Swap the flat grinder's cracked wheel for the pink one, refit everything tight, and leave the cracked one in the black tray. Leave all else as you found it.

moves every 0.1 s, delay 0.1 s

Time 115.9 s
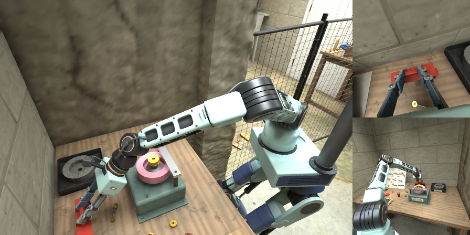C535 R426658346438574473459500591039e548566360

hold
R500498500
R502487502
R506473505
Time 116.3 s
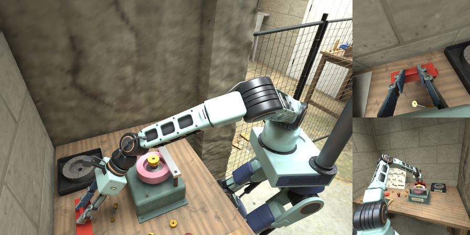C535 R426656346438574473459500591039e549565360

R518466514e520473505
R530466523e527465510
R535468527e530462515
R536468528e531463519
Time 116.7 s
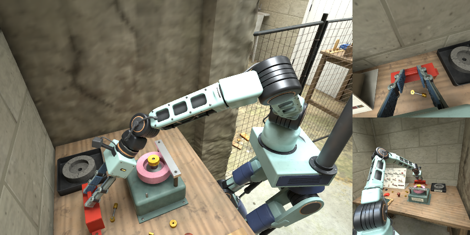C535 R437641354438573473460500591039e560551365

R537468528e533464522
R537468528e534466525
R537468529e535468529
R536468529e536470532
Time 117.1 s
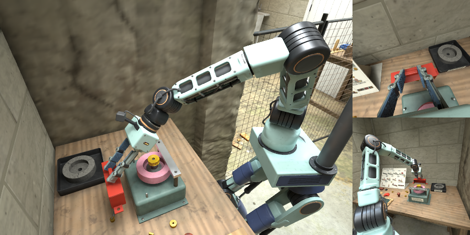C535 R453627366437573473460500591039e575536376

R536468528500499499500e537473536
R534474527
R525499520
R513525511
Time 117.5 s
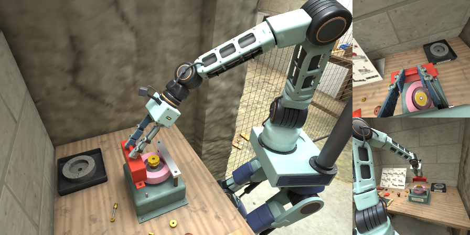C535 R466617376438573472459500591039e587527388

R504533504
R501527501
R500514500
R501505500
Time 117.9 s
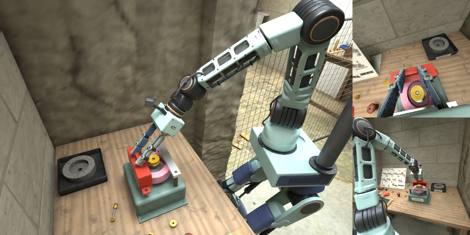C535 R469629378438574472459500591039e584527390

hold
hold
hold
R500500500
R500502500
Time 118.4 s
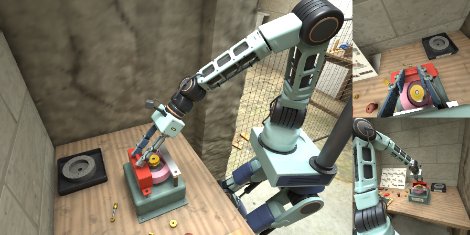C535 R469630378438574472459500591039e584528389

R500505500
R500506501500501500500
R500505501
R501505501
